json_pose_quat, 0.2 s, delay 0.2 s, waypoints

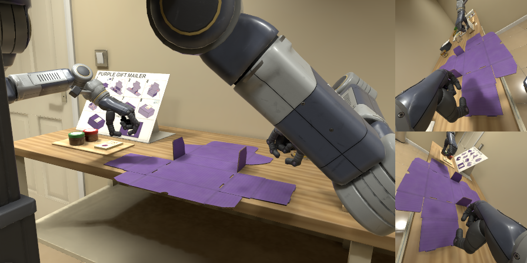R 479 -248 81, 9 15 -99, 48 86 17, 10, tips 17 29 107, 18 65 107, 6 43 74, -10 40 66, -22 39 59. L 469 248 80, 7 -16 -99, -36 92 -17, 10, tips 17 -29 107, 18 -65 108, 6 -43 74, -10 -40 66, -21 -39 60. Base. Camera -258 -387 329, 86 45 -23, 46 -89 2
{"right": {"position": [0.479, -0.248, 0.081], "rotation": [0.024, 0.253, 0.964, 0.082], "gripper": 0.010, "thumb": [0.017, 0.029, 0.107], "index": [0.018, 0.065, 0.107], "middle": [0.006, 0.043, 0.074], "ring": [-0.010, 0.040, 0.066], "little": [-0.022, 0.039, 0.059]}, "left": {"position": [0.469, 0.248, 0.080], "rotation": [0.020, -0.186, 0.979, -0.084], "gripper": 0.010, "thumb": [0.017, -0.029, 0.107], "index": [0.018, -0.065, 0.108], "middle": [0.006, -0.043, 0.074], "ring": [-0.010, -0.040, 0.066], "little": [-0.021, -0.039, 0.060]}, "base": [0.000, 0.000, 0.000]}

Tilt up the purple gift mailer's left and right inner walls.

{"right": {"position": [0.468, -0.276, 0.028], "rotation": [0.020, 0.258, 0.963, 0.072], "gripper": 0.011, "thumb": [0.018, 0.029, 0.107], "middle": [0.006, 0.044, 0.074], "little": [-0.021, 0.039, 0.059]}, "left": {"position": [0.456, 0.275, 0.027], "rotation": [0.015, -0.179, 0.981, -0.074], "thumb": [0.018, -0.028, 0.107], "middle": [0.006, -0.044, 0.074]}}
